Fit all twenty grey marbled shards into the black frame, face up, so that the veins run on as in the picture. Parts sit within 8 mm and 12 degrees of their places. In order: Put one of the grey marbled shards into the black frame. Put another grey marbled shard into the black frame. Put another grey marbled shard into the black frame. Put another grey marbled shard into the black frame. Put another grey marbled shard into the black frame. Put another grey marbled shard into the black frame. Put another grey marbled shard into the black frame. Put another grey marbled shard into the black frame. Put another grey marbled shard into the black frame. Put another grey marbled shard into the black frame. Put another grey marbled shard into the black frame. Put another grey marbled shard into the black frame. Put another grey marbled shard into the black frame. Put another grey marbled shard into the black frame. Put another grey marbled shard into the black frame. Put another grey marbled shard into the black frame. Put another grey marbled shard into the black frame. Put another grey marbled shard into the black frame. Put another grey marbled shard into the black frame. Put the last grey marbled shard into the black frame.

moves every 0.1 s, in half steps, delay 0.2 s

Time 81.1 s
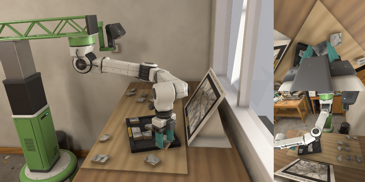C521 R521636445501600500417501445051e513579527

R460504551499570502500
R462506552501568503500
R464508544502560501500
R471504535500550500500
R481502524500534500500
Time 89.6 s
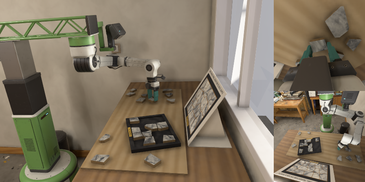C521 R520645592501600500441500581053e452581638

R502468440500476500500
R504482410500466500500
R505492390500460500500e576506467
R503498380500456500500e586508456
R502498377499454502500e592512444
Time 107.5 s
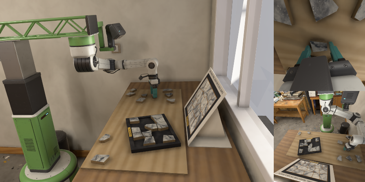C521 R523649612500600500517500401056e444592637

R498498499500500500490
R498498499500500500490
R500488500500500500490e503486504
R500468500
R500454496
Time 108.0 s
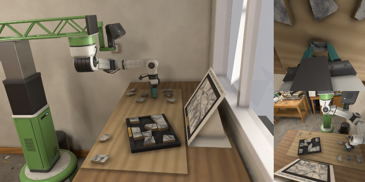C521 R523648612500600500517500401051e444591637

R498450490
R498458470
R497470440
R498482409e536494491
R495492387
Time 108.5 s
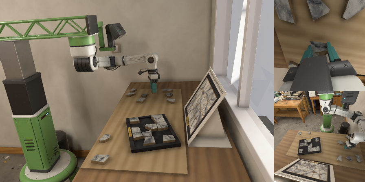C521 R523637606501600500517500401051e447587638

R495496378
R494500376
R494500376e575508464
R494500376e581482465
R494498376e587474457
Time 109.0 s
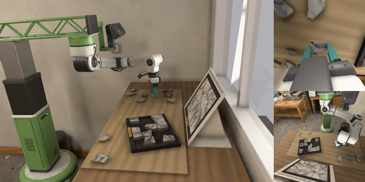C521 R522637575500600500517500401051e463589632

R494498376e586492447
R494500376e586506434
R494500376e586508425
R494498376e583508417
R494498376e580506411
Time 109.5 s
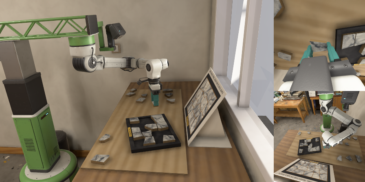C521 R521637543500600500517500401051e485587617

R494500376
R494500376
R494500376
R494500376e553498388
R494500376e546494384
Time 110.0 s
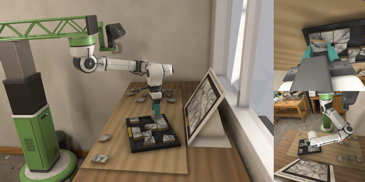C521 R519636510500600501517500401051e505589591

R494500376e537494384
R493504377e528498384
R493506382498498499500e519496388
R495506396e511498400
R497504415e505496417
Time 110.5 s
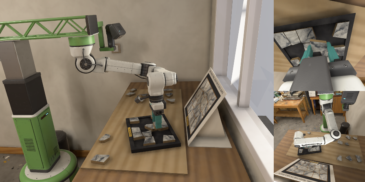C521 R518637478500600500517500402051e514587560

R499502441
R499500468
R499500488
R499500497
hold
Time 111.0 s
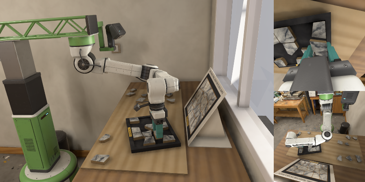C521 R518638465500600500518500402051e515587547

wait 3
R500504500
R500508500
R500514500502502501500
R500518500
R500520500500500500500
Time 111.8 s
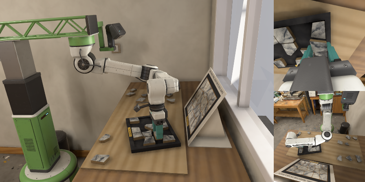C521 R518639465500600500518500402051e514588547

R500520500
R500518500
R500514500
R500508500
R500504500
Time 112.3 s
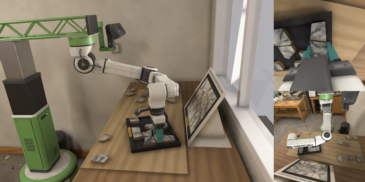C521 R518645465500600500517500402051e514590547

hold
hold
R500500500500500500510
R500500500500500500508
hold
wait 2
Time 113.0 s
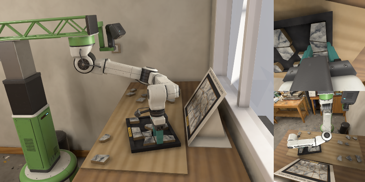C521 R518645465500600500517500402056e513591547

hold
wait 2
R498484499
R497470501
R495464502500504500500
R489470503500510500500e506478501
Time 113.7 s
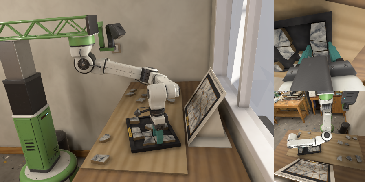C521 R518643465500600500517500402059e514589547

R474476507500528500500
R456482511500544500500
R439492514500560500500
R431496516502568501500e502494510
R426500518502572501500e501496507
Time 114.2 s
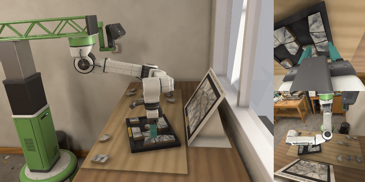C521 R509637467501600500488500401059e515586549

R426498518500574500500e502492505
R426500518500574500500
R426498518500574500500
R426500518501574503500
R426500518501572503500
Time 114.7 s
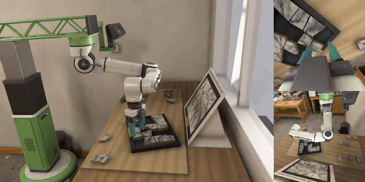C521 R490637471501600500429500429059e515585549

R426500518502572501500e502492483
R426500518500574500500e500490478
R426502518500574500500e501492476
R426506518500572500500e499494470
R428508517500570500500
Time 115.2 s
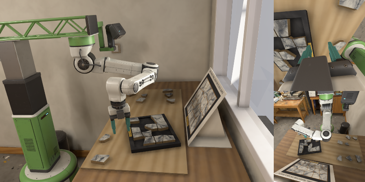C521 R471637476500600500401500488059e515584545

R434510515500566500500
R443510514502556501500
R456506511502544501500
R472502506499526502500
R487500504499512502500
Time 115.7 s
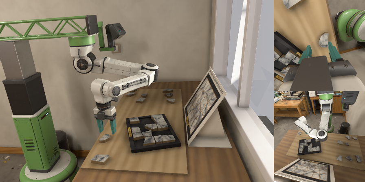C521 R455640479501600500409500541059e514584536

R495500502500504500500
hold
hold
hold
hold
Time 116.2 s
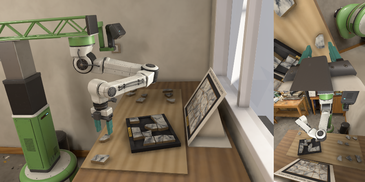C521 R453640480500600500412500547059e514584535

R500508500
R500520500
R500528500
R500532500
R500530500
R500524500
R500514500
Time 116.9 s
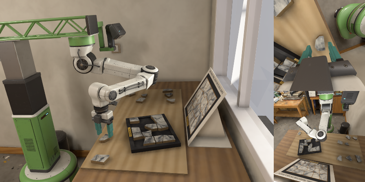C521 R453646480500600500412500547059e513588536

R500506500
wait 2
R500500500500500500460
R500500500500500500460
R500500500500500500460
hold
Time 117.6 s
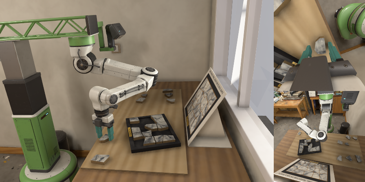C521 R453649480500600500411500547059e513589537

R498500499500500500460
R498500499500500500460
hold
hold
R499496502
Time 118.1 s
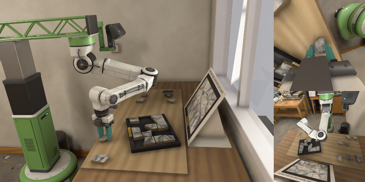C521 R453649480500600500411500547037e513590537

R499478502e505482498
R502458501
R505450503500498500500
R514452507502494501500
R539462520502482501500
R564474533500468500500
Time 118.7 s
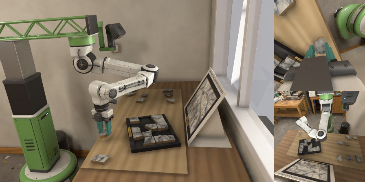C521 R454640481500600500411500545037e514584537

R584488546500456500500
R597496552500452500500e499488628
R604500556500450500500
R606502557501448498500
R603506553501450498500
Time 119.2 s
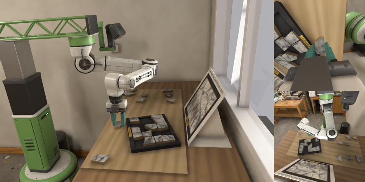C521 R476636492499600500400499509037e515581565

R598508550501454498500
R580506541500460500500
R560504533500470500500
R536502521500482500500e490494528
R520500510501492498500
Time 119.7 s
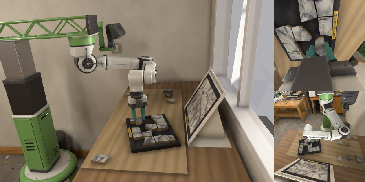C521 R498638504499600500404499471037e508582586

R507498504501496498500
hold
R498500499
hold
hold
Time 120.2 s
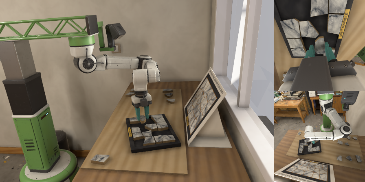C521 R501638506500600500406500467037e508581588

hold
R500504500500502500500
R500508500
R500514500500502500500
R498518499498502499500
R500520500
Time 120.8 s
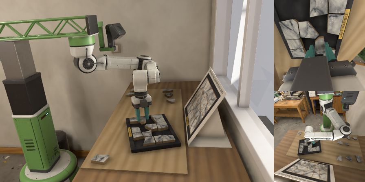C521 R501640505500600500405500468037e508582588

R500520500
R500518500
R498514499
R500508500
R500504500
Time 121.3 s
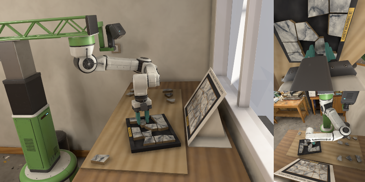C521 R501645505500600500405500469037e507585588

hold
hold
R498500499500500500510
R498500499500500500507
hold
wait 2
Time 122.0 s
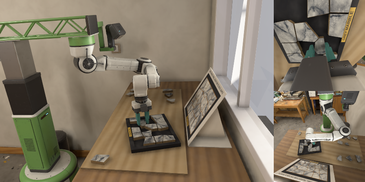C521 R501645505500600500405500469047e507585588

hold
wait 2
R500486500500500500523
R501472503
R504464506
R510468516
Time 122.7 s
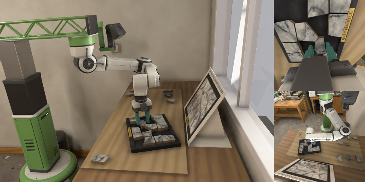C521 R501643505500600500405500469044e507584588

R520476544
R534484574500498500500e464478574
R548490599e447478594
R554496613500498500500e433484598
R559498621e426488595
